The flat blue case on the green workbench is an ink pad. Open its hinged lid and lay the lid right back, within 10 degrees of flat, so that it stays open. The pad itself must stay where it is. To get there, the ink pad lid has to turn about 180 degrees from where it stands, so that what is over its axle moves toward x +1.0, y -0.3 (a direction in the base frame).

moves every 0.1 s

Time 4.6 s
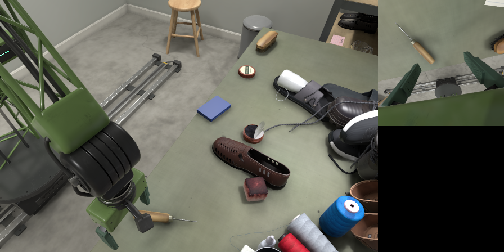C548 R466645307500600500450500413104e397505360

hold
B500502500
B500507500
B500514500
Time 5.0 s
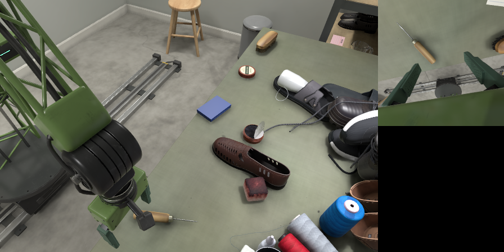C548 R467645309500600500450500413104e397505361

B500521500
B500528500
B500534500
B500539500
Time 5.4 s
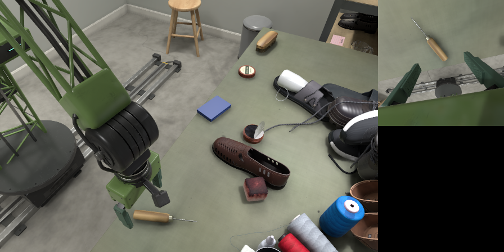C548 R472645318500600500450500413104e403505371

B500545500
B500550500
B500555500
B500558500
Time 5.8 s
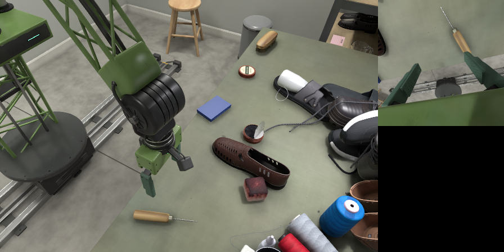C548 R485645340500600500450500413104e414505390

B500561500
B500564500
B500566500
B500567500
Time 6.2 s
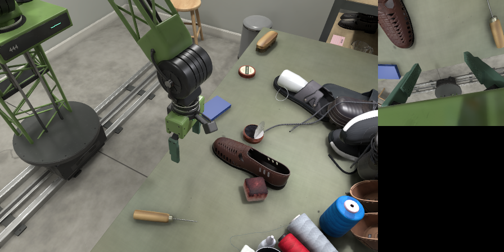C548 R499645365500600500450500413104e428505414

B500567500
B500567500
B500566500
B500564500
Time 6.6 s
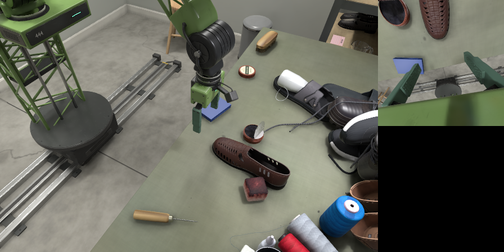C548 R514645390500600500450500413104e443505440

B500561500
B499558500
B499555500
B501551500
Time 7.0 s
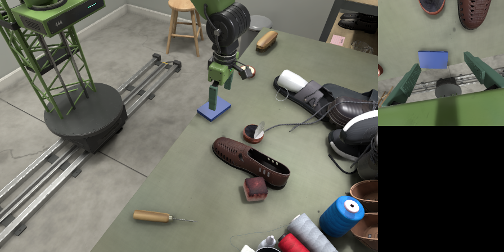C548 R526644412500600500450500413104e456505463

B501546500
B499540500
B499534500
B500528500
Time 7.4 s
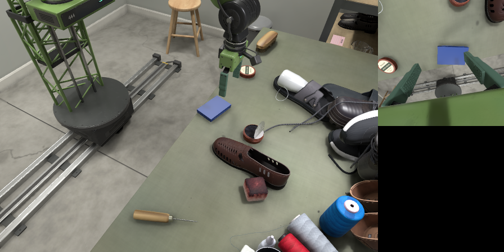C548 R535644427500600500450500413104e465505479

B500522500
B500515500
B500508500
hold
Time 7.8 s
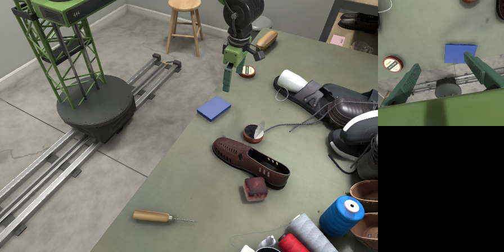C548 R538645432500600500450500413104e468505485

hold
hold
hold
R498501500500510500500
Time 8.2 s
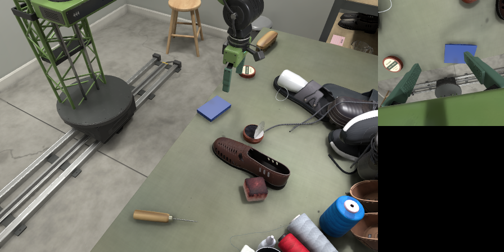C548 R538645432500600500450500413104e468505485

R496501500500520500500
R494502500500528500500
R493503500500534500500
R493504500500537500500
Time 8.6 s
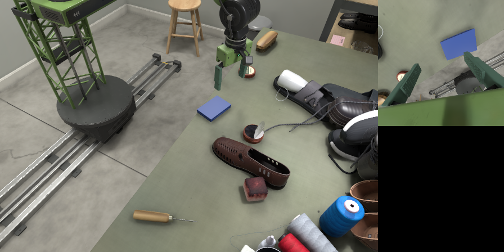C548 R535646432500600500416500446104e468505484

R493504500500537500500
R494504500500537500500
R494504500500538500500
R494504500500538500500
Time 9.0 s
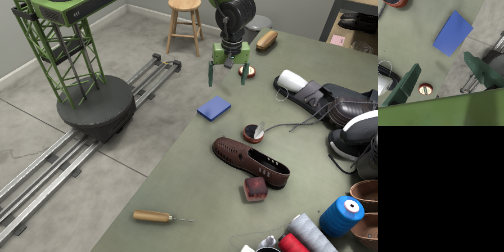C548 R533647432500600500400500494104e467504484

R494505500500537500500
R494506500500537500500
R495506500500536500500
R496505500500532500500
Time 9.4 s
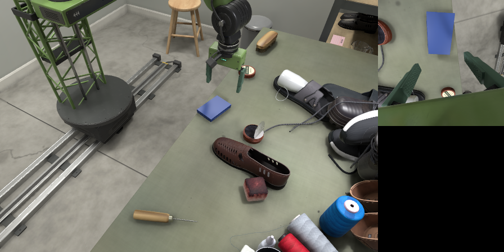C548 R530650432500600500412500548104e466505483

R497505500500527500500
R497503500500518500500
R498502500500509500500
hold
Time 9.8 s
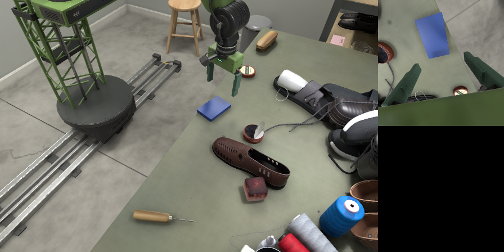C548 R529651432500600500430500571104e466505482

R500501500500501500500
hold
hold
R496510495500500500478
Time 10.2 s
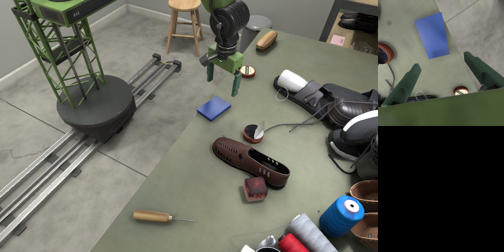C548 R529652431500600500431500572104e466505482

R491519489
R489523486
R490520487
R490521487500501500500
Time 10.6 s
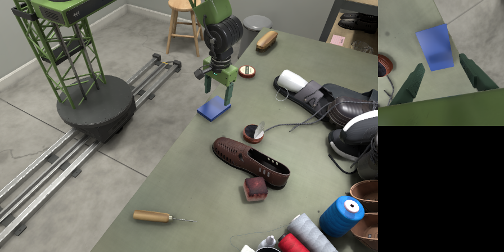C548 R524661426500600500431500572082e466511477

R491522487
R494518492
R498515498
R500509500
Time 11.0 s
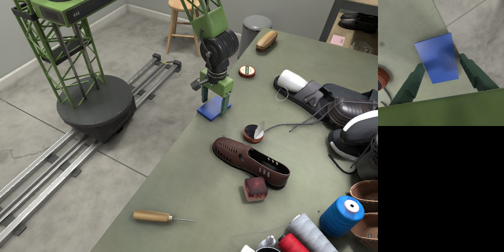C548 R522669423500600500431500573082e467516472

hold
hold
R500500500500500500488
hold
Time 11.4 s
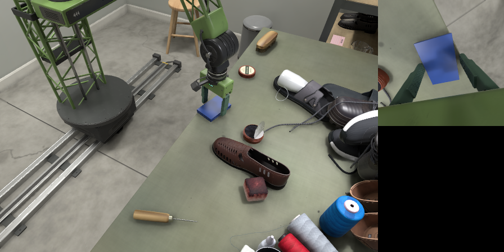C548 R522669423500600500431500573080e467517472

hold
hold
R500500500500500500497
hold
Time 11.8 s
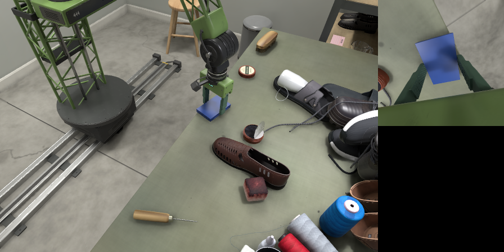C548 R522669423500600500431500573071e467517472

R500499500502500502500
R500497500505500505496
R501496500507500507509
R500497500508500508500
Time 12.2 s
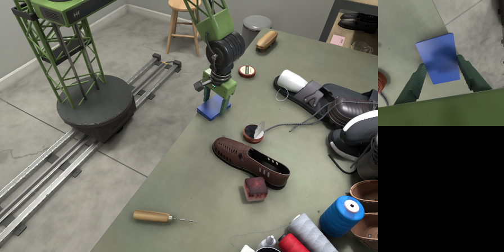C548 R522668423492599508432489572071e468520471

R500498500507500506510
R500499499503500503508
hold
hold
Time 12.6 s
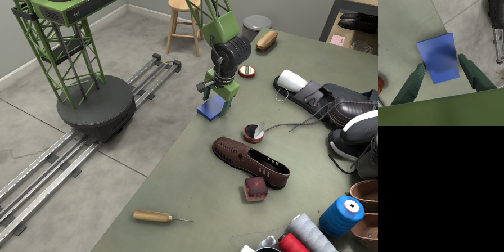C548 R522667423488598512433483572079e469523469

R500498500497500497500
R500492500492500492500
R499487501488500488460
R498487502486500487460
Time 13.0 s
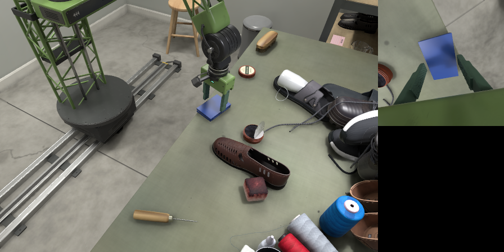C548 R522664423501600499431501573066e466515473

R498489503487500487460
R497492504487500486461
R495496505488500486500
R494499507488499486500
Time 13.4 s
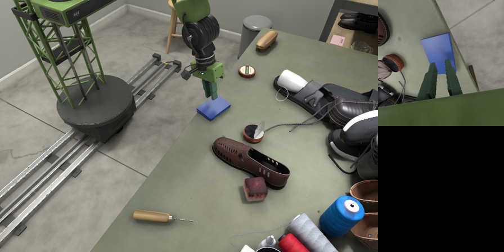C548 R520661425521596480435529570020e461503478

R495503507488499486500
R495503507487499486500
R496506504485501487500
R497509502484502489500
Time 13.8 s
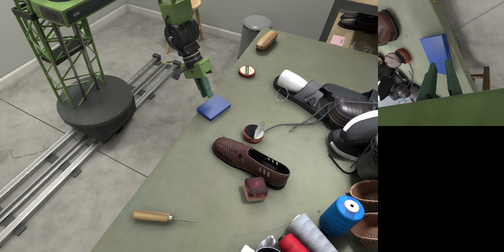C548 R518662427538585464442552562020e461502479

R499511500485502490500
R500510499486501489500
R500509499490500491500
R501506499495500495500
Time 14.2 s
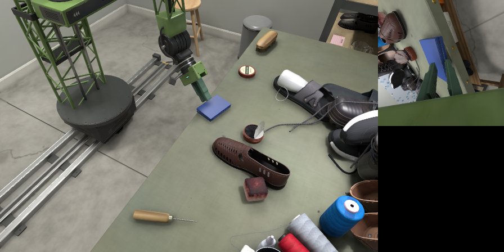C548 R518667427549569448452572550020e466510477

R501502499498500498500
hold
hold
hold
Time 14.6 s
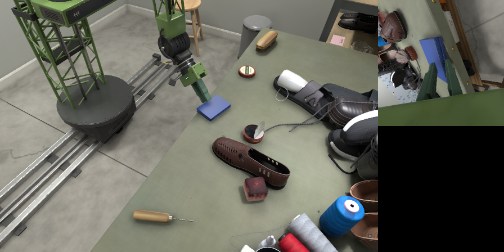C548 R518668427550568447453573550020e467512477

hold
R501502499
R502504498
R502504497
R502501497499500499500
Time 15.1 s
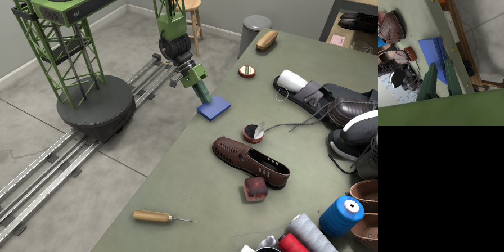C548 R519669426550568447453573550020e468513476

R502499498498500498500
R502497498497500497500
R502493498493500494500
R502489498491500491500
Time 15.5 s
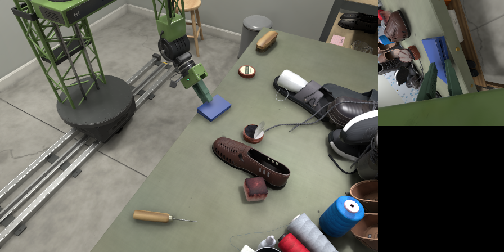C548 R520667425554562443457578545020e468514476

R503486497494500494500
R505484495
R507485493505500505500
R509488490511500510500
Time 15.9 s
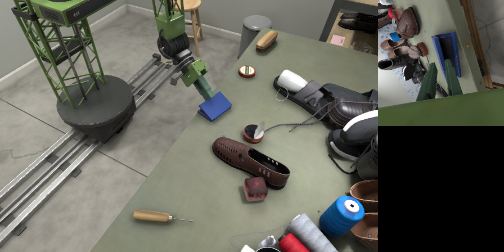C548 R522661423555560442459580543020e467511477

R510488488513500512500
R512491488514499512500
R513493489516498511500
R512494488515498511500
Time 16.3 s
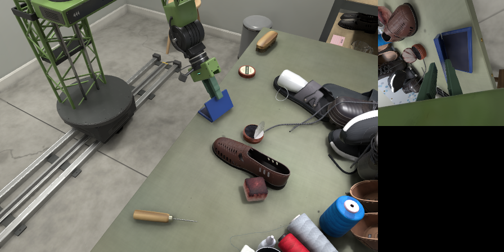C548 R527657418544579457446561558020e461503478

R511497488513499511500
R511499490512500510500
R510503489511500511500
R510508488510501514500
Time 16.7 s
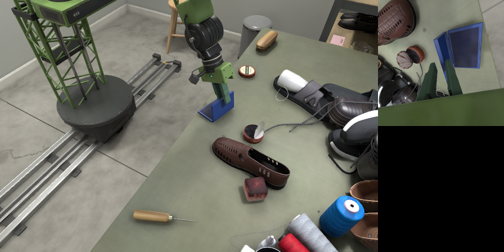C548 R532656413530592474437540567020e461506476

R510513488511501515500
R511514488512501514500
R509516489513500513500
R508517492513500512500
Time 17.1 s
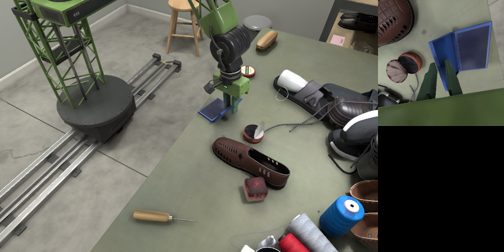C548 R536661408511599488432516572020e468521470

R506516494511500511500
R505516495509500509500
R504517496506500505500
R503517497
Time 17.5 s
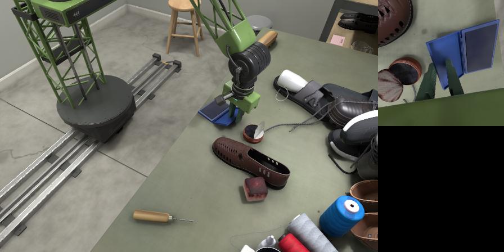C548 R538668405496600504431494573022e473537465

R502515498498500498500
R502514498495500495500
R501512500495500495500
hold
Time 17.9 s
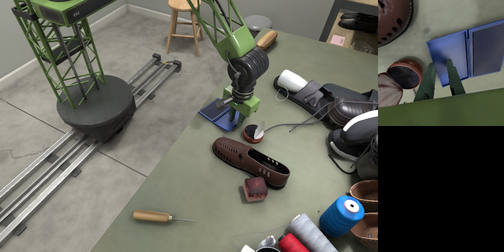C548 R540672404498600502431498573025e473538464

R499506501498500498500
hold
hold
R501492499
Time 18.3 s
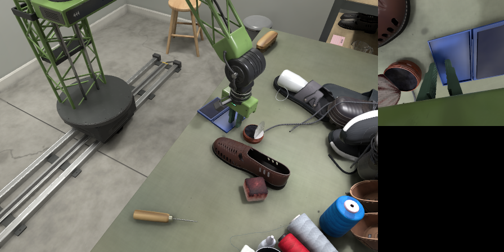C548 R539673404500600500431500573020e473537465

R501481500
R499467505
R496458511500500500540
R495454520500500500540
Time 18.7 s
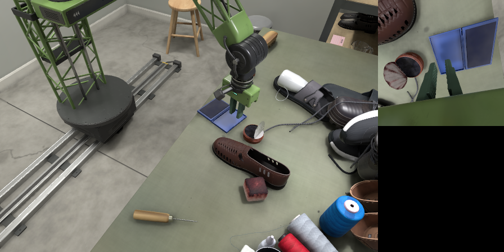C548 R539660407500600500431500573022e470527468

R496457528500500500540
R498464535500500501540
R500471538500500501540
R502482532500500500540
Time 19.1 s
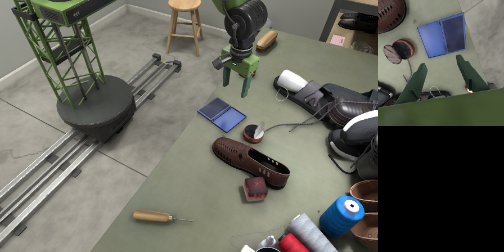C548 R538644421500600499431501573075e467510479

R502489522501500500529
R501496511
hold
hold
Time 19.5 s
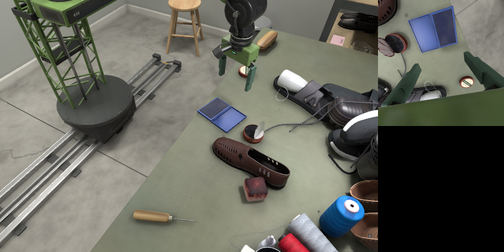C548 R538641427500600500431500573104e467506483

hold
hold
hold
hold
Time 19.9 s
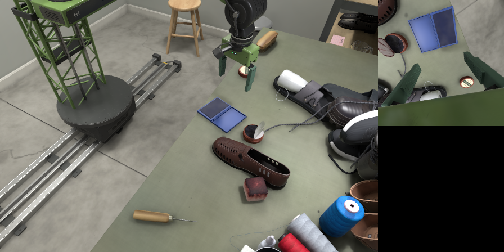C548 R538641427500600500431500573104e467506483

hold
hold
hold
hold
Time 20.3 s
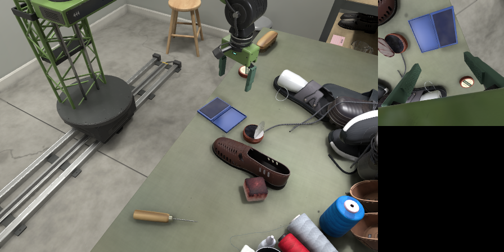C548 R538641427500600500431500573104e467506483

done
